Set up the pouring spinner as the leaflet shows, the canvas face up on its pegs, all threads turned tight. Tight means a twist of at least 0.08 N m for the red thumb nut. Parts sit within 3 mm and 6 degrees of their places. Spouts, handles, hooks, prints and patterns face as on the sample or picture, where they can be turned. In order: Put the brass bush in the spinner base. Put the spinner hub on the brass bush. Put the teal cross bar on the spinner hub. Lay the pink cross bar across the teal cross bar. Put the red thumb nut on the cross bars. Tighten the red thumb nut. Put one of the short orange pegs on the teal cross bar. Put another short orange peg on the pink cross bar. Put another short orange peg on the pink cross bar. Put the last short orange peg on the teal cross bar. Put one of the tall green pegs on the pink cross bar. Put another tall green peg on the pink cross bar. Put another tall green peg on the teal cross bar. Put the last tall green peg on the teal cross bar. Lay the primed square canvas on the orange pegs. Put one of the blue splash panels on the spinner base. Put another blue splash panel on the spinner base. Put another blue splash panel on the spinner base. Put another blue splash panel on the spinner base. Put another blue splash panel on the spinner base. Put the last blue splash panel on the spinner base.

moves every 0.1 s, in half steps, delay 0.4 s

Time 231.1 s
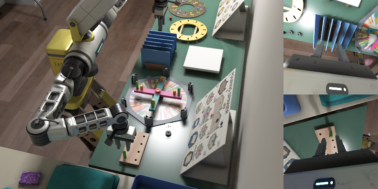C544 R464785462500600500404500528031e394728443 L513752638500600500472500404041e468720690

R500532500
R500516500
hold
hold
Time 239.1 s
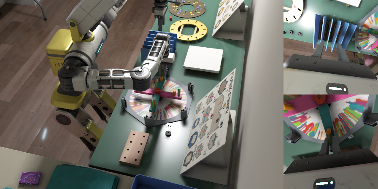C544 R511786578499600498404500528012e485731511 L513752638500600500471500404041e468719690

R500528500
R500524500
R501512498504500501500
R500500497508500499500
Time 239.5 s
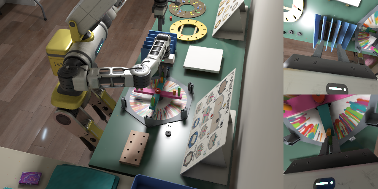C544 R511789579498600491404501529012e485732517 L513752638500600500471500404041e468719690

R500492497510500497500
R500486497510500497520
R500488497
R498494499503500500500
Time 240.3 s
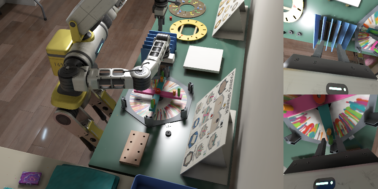C544 R511787578499600497404500529032e485732513 L513752638500600500472500404041e468719690

R500460503501498498500
R502454507505494496500
R507462513508488493500
R513474520513482490500
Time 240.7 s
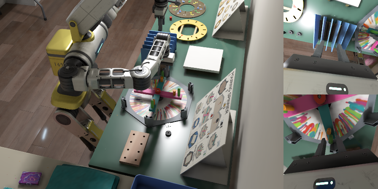C544 R511785578499600497404500529032e485731513 L513752638500600500472500404041e468719690

R515486524517476485500
R519490525519474482500
R519494525517472481500
R521496521516472479500
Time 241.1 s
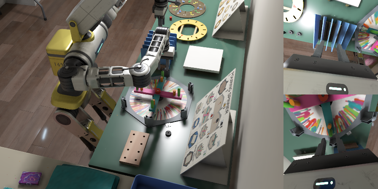C544 R512777580503600501403503523032e485727512 L513752638500600500471500404041e468719690

R523498520517474478500
R524498518515474477512
R522500517515474477500
R523502515514474475500
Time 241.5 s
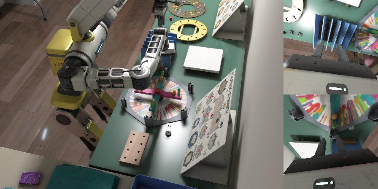C544 R516775585514598516401514505032e484727509 L513752638500600500472500404041e468719690

R527504513512476474500
R527504513512476474500
R527506511512476474500
R528506509511478473500
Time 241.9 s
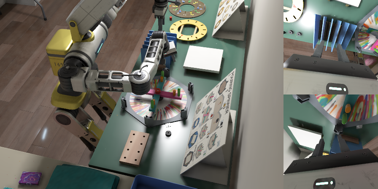C544 R521774589526592531406531488044e484730505 L513752638500600500472500404041e468719690

R530508507510478470500
R531508506510478470500
R532512504509480469500
R534514506509482469500
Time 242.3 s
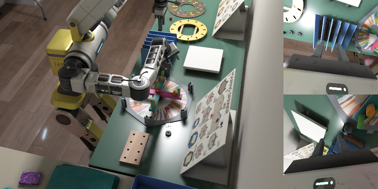C544 R527775592536582544417550476044e483734500 L513752638500600500472500404041e468719690

R535516504507482468500
R539520502507482468500
R542526504507484468500
R544532506507486468500
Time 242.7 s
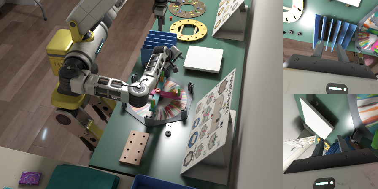C544 R533777593546569556435569468044e481739496 L513752638500600500472500404041e468719690

R540540508505488471500
R536544510504492478500
R524536511501496488500
R516526509501498496500
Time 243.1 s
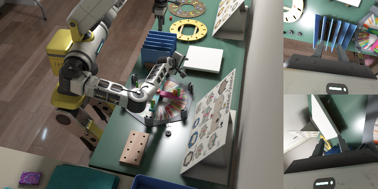C544 R542782594553554565457583465044e480746494 L513752638500600500472500404041e468719690

R508514506
R503508502
hold
hold
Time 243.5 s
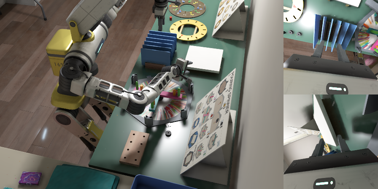C544 R548790596556546569471589465044e479753498 L513752638500600500472500404041e468719690

R500500500
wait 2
R505504506498500499500
R509510514
R515514524
R519518527
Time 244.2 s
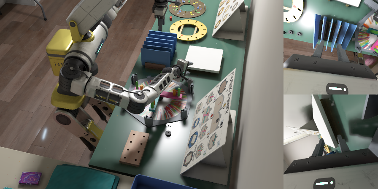C544 R549792597556545570471589465044e479753500 L513752638500600500472500404041e468719690

R519514525
R513510515
R507506508
hold
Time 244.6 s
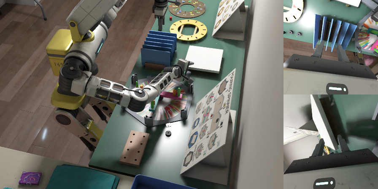C544 R551794600556545569471589465044e480753504 L513752638500600500472500404041e468719690

R500500500500498500500
R500500500500498500495
hold
R500500500500500500495
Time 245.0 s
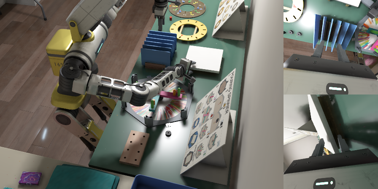C544 R554796603556545569471589465044e481752510 L513752638500600500472500404041e468719690

hold
R500500500500500500495
hold
R500500500500500500495
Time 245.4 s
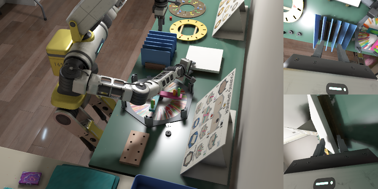C544 R554796604555545570472589464039e481751510 L513752638500600500471500404041e468719690

hold
R500500500500502500495
hold
R498504499499500502495
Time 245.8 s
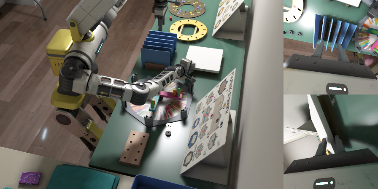C544 R554796604555545570472589464028e481751510 L513752638500600500472500404041e468719690

R500498497500500500500
R498492499503500500505
R498480499507500498500
R498472499510500493505
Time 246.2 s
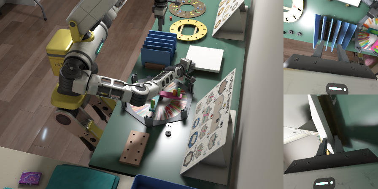C544 R554796604556544570473590465025e481753510 L513752638500600500472500404041e468719690

R498466496513502490505
R498466499514502491505
R500472497510500493505
R500478500506500495505
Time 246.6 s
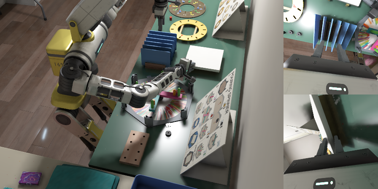C544 R554793604557540572476592468022e480754508 L513752638500600500472500404041e468719690

R500476500504500498505
R497466498503500500505
R488444486503500500505
R473426472505500496505
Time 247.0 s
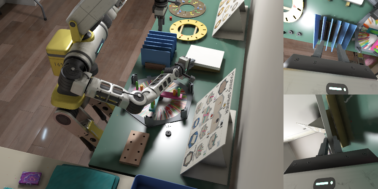C544 R554787603560530575482595476017e477760505 L513752638500600500472500404041e468719690

R452422454509500492500e474514432
R436436439513500490500e456530419
R427450427514500488500e443540416
R424464425514500488500e428552423
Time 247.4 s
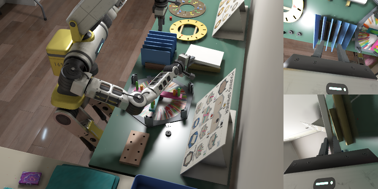C544 R553780602560528575482596478015e477759502 L513752638500600500472500404041e468719690

R420472424513500490500e417556431
R420478424513500490500e409550435
R420484421512498491500e402540437
R420490421510498490500
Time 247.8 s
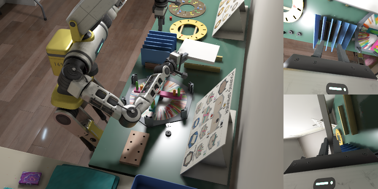C544 R540766589562519576488598485015e469764486 L513752638500600500471500404041e468719690

R420494421509500492500e393508433
R420498421508500493500e390490433
R420504421506500495500e391464429
R421510419505500496500e391440429
